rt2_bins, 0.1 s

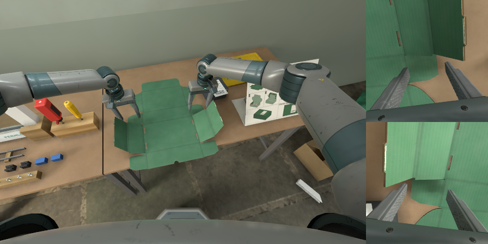R 693 -83 44, -1 7 -100, -22 97 7, 86. L 623 269 43, 1 -7 -100, -22 97 -7, 77. Base. Head 0 56. Camera 128 1 738, 55 0 -83, 0 -100 0

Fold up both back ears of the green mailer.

0 128 128 128 128 128 128 146 128 128 128 128 128 128 145 128 128 128 128 128
